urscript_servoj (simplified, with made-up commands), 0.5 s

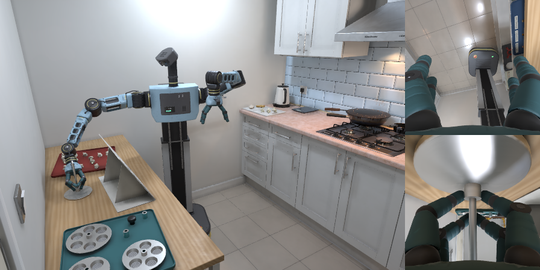R joints 96 82 -141 66 4 32 -10, 497 -580 47, 70 23 -68, -32 95 0, 18, tips 19 -17 130, 19 17 131, -19 6 126, -19 -6 126. L joints 123 32 -106 80 -64 97 -45, 516 160 356, 0 0 -100, 0 -100 0, 112, tips 19 66 131, 19 -66 131, -19 -66 131, -19 66 131. Torso joints 772. Base. Camera 1876 -171 760, -93 18 -33, 20 98 -3
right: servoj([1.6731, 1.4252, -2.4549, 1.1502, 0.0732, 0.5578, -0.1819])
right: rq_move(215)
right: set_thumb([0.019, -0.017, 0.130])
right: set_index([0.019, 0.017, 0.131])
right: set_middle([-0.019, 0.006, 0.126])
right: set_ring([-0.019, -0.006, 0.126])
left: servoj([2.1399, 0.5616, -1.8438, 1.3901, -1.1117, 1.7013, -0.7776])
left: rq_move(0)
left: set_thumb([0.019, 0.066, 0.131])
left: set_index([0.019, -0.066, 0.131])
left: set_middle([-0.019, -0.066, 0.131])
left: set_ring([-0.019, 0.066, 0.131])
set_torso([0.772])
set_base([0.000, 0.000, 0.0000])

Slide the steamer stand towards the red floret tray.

right: servoj([1.7378, 1.6529, -2.4109, 1.2312, -0.1763, 0.6289, -0.1227])
right: rq_move(249)
right: set_thumb([0.019, -0.001, 0.124])
right: set_index([0.019, -0.005, 0.120])
right: set_middle([-0.019, -0.004, 0.122])
right: set_ring([-0.019, 0.004, 0.122])
left: servoj([2.1405, 0.5681, -1.8442, 1.3971, -1.1127, 1.6995, -0.7774])
